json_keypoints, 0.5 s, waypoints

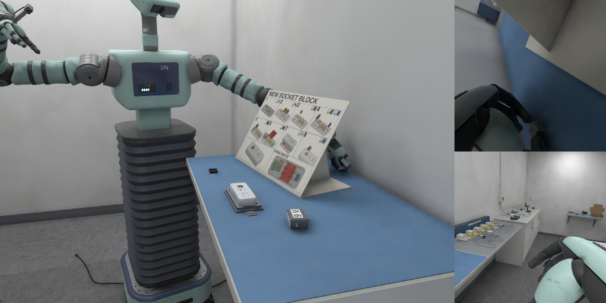R 353 -400 413, 36 60 -72, 93 -33 18, 39, tips 13 4 104, 13 74 105, 6 37 62. L 627 504 3, 1 36 -93, -100 5 0, 11, tips 14 -23 91, 14 -56 92, 5 -37 62. Base. Camera 1389 -300 373, -87 41 -28, 43 90 -1
{"right": {"points": [310.3, -472.5, 498.9, 325.5, -390.7, 407.5, 380.4, -410.2, 418.4], "thumb": [13.1, 3.7, 104.0], "index": [13.0, 74.5, 105.1], "middle": [5.5, 36.5, 62.4]}, "left": {"points": [625.2, 461.4, 114.9, 611.3, 505.0, 2.9, 642.5, 503.6, 2.9], "thumb": [14.0, -22.6, 90.8], "index": [14.3, -56.1, 91.5], "middle": [5.3, -36.6, 62.3]}, "base": [0.0, 0.0, 0.000]}

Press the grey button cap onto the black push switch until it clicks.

{"right": {"points": [310.1, -472.8, 498.8, 325.3, -390.9, 407.4, 380.4, -410.5, 418.4], "thumb": [12.9, 2.9, 104.7], "index": [12.9, 74.3, 105.1], "middle": [5.5, 36.5, 62.5]}, "left": {"points": [625.1, 461.5, 115.2, 615.3, 504.9, 3.1, 638.4, 503.8, 3.1], "thumb": [15.0, -27.6, 90.8], "index": [15.6, -49.0, 91.7], "middle": [5.2, -36.6, 62.7]}, "base": [0.0, 0.1, 0.000]}
